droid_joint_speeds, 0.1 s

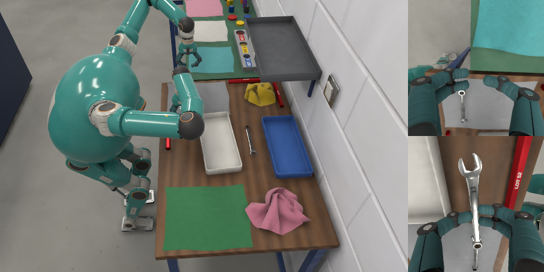R joints 123 57 -76 130 103 -87 -85, 354 -69 44, -1 -1 -100, -100 -8 1, 7, tips 0 -14 129, 12 11 131, -12 11 131. L joints 146 97 -109 130 -72 82 56, 392 281 68, 0 1 -100, 100 -2 0, 22, tips 0 20 130, 12 -19 131, -12 -19 131. Torso joints 367. Base. Camera 374 -1099 1045, 4 67 -74, 100 -8 -1

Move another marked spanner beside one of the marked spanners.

[0.14, -0.53, -0.08, -0.34, -0.01, 0.07, 0.28, 1.00, 0.000, 0.000, 0.000, 0.000, 0.000, 0.000, 0.000, 0.000, 0.000, -0.01, -0.01, -0.01, 0.00, -0.01, -0.01, 0.00, 0.83, 0.000, 0.000, 0.000, 0.000, 0.000, 0.000, 0.000, 0.000, 0.000, 0.003, 0.000, 0.000, 0.00]
